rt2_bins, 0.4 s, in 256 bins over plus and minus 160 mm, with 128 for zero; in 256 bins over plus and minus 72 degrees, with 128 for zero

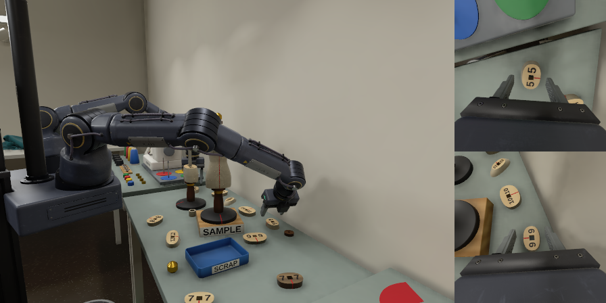R 542 -516 52, 37 53 -77, 82 -58 -1, 61. L 621 -2 50, 0 0 -100, 77 -64 0, 67. Base. Camera -250 -1009 429, 73 66 -17, 67 -75 0

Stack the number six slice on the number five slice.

0 128 128 128 128 128 128 114 129 128 106 128 128 127 99 128 128 128
